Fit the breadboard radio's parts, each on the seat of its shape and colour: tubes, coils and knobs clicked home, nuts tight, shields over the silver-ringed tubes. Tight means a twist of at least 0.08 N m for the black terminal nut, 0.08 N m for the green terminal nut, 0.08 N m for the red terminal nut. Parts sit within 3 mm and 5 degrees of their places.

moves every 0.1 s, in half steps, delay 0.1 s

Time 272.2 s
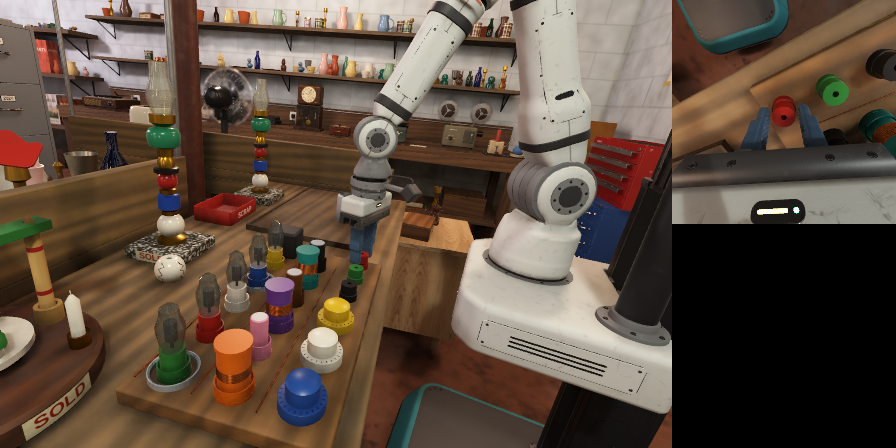C520 R517576404500600500451500413034e568438405

R500500500500454500500
hold
hold
R500498500500502500466
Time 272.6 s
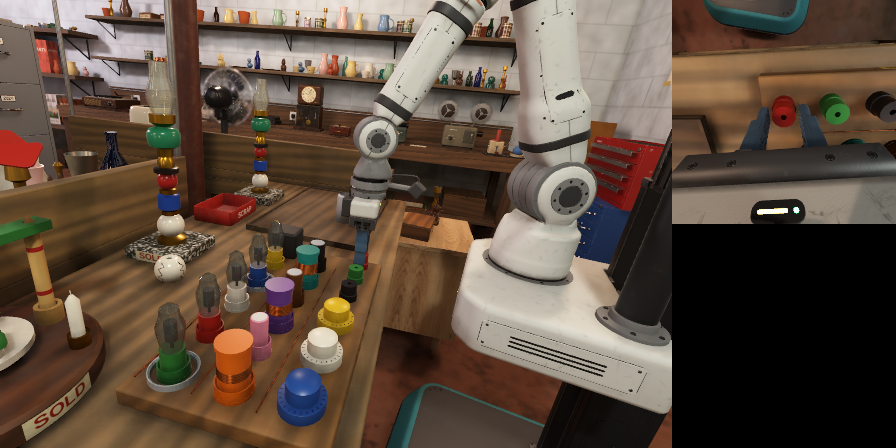C520 R517576403500600500480500402034e568438405

hold
hold
hold
hold
hold
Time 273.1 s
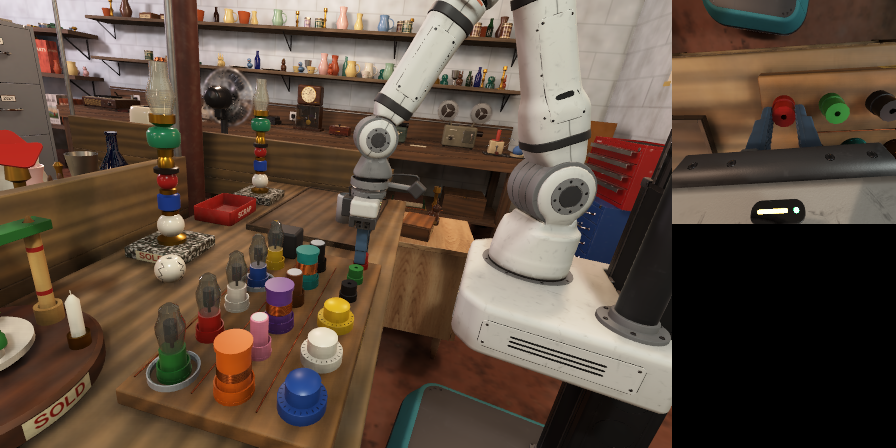C520 R517575403500600500479500402025e568438405

R500500500500524500500
R500500500500568500500
R500500500500600500500
R500500500500612500500
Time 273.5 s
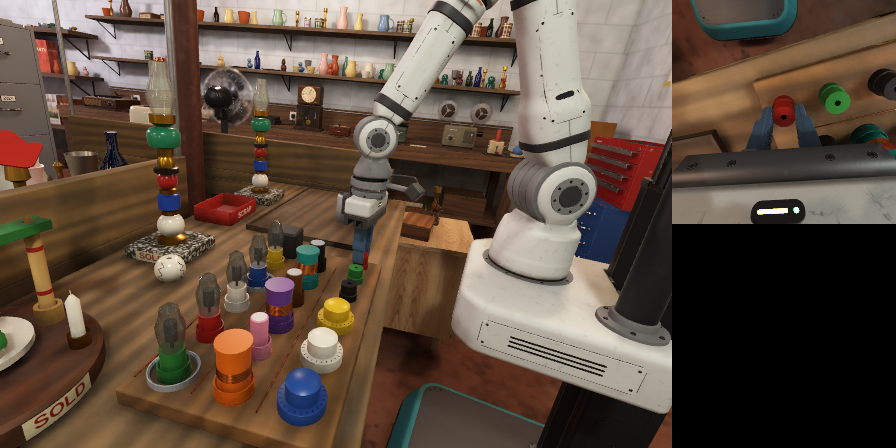C520 R517575404500600500449500414025e568438405

R500500500500614500500
R499500498500614500500
R499500498500614500500
R499500498500612500500
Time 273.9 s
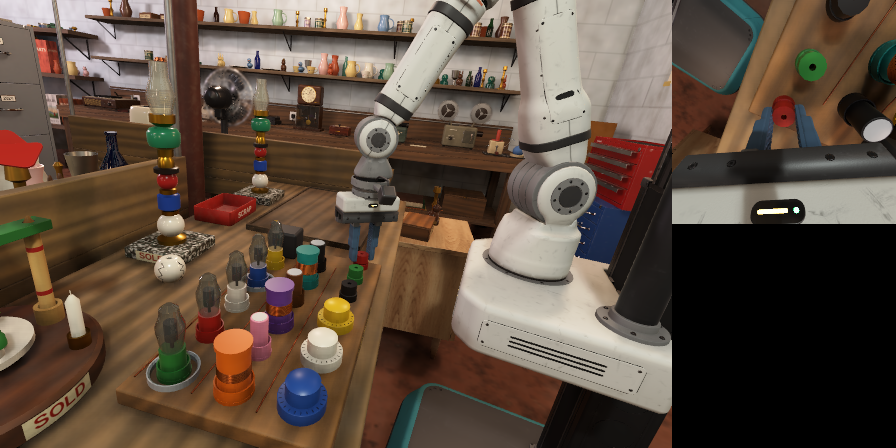C520 R517575404500600500402500479025e568438405

R499500498502612499500
R499500498502614499500
R497500499500614500500
R497500499500614500500
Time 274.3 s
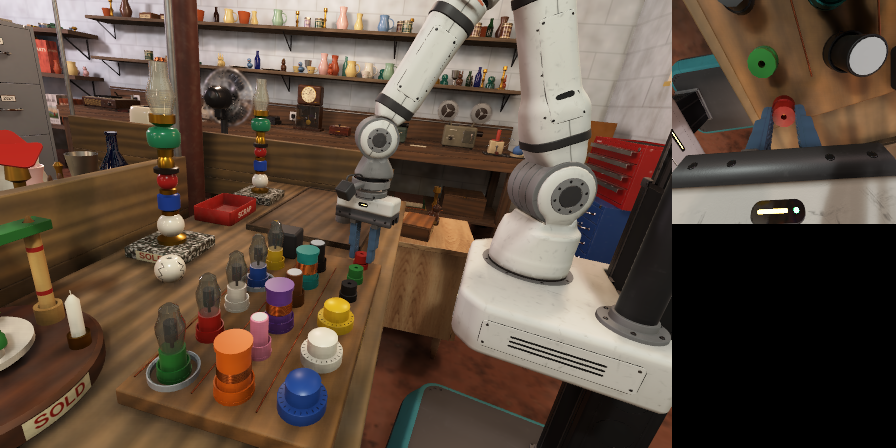C520 R517575404500600500418500558025e568438405

R497500499502614499500
R497500499500614500500
R496500500500612500500
R496500500500612500500
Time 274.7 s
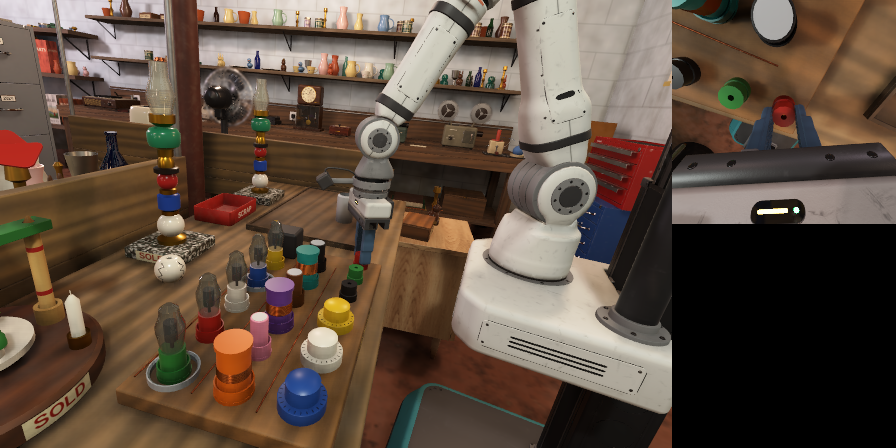C520 R517576403500600500487500599025e568438405

R496500500500614500500
R496500500502614499500
R497500502502614499500
R497500502502614499500
